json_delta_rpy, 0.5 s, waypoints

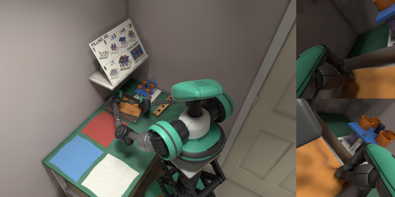R 559 -20 37, 25 3 -97, 79 -59 19, 0, tips 15 47 124, 25 45 124, 6 57 127, -10 43 56, -22 42 51. L 732 46 39, 36 -30 -88, -69 56 -47, 0, tips 13 -47 124, 23 -45 124, 7 -58 126, -10 -43 56, -22 -42 51. Base. Camera -395 659 1273, 56 -44 -70, -61 -79 1

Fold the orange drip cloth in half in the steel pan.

{"right": {"position": {"x": 0.8, "y": -0.4, "z": 0.1}, "thumb": {"thumb_x": 3.7, "thumb_y": 29.2, "thumb_z": -14.1}, "index": {"index_x": -6.2, "index_y": -10.5, "index_z": -5.3}, "middle": {"middle_x": -0.7, "middle_y": -18.9, "middle_z": -10.5}, "ring": {"ring_x": -0.4, "ring_y": -0.4, "ring_z": 0.0}, "little": {"little_x": 1.0, "little_y": -1.8, "little_z": 1.5}}, "left": {"position": {"x": 0.4, "y": -2.8, "z": -2.0}, "rotation": {"roll": 0.1, "pitch": 0.5, "yaw": 0.8}, "thumb": {"thumb_x": 6.0, "thumb_y": -29.2, "thumb_z": -15.1}, "index": {"index_x": -4.5, "index_y": 11.4, "index_z": -5.9}, "middle": {"middle_x": -2.0, "middle_y": 16.1, "middle_z": -8.5}, "ring": {"ring_x": -0.1, "ring_y": 0.3, "ring_z": 0.1}, "little": {"little_x": 0.4, "little_y": 0.0, "little_z": 0.0}}}
